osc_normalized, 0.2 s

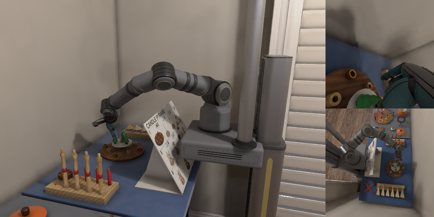R 563 -4 105, -13 -21 -97, 58 -81 10, 59, tips 13 -10 103, 13 87 104, 5 37 63. Base. Camera -5 1032 537, 27 -93 -25, -96 -28 0

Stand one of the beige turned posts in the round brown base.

[-0.012, 0.132, 0.063, 0.012, -0.004, 0.014, -0.10, 0.000, 0.050, 0.000, 0.004, -0.060, 0.001, 0.000, 0.000, 0.000, 0.000, 0.000, 0.000]
